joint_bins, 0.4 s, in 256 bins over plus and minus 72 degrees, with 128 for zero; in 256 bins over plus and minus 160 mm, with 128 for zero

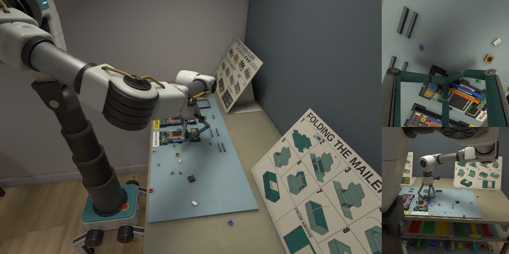R joints 65 30 -93 85 -111 73 61, 487 -66 -1, 0 0 -100, -100 5 0, 0, tips 0 -3 165, 4 3 165, -4 3 166. Torso joints 521. Base. Camera 432 -774 633, 6 79 -61, 99 -11 -4

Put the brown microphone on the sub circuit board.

131 138 124 137 130 125 90 0 128 110 136 146 138 137 110 138 137 128 128 128 128
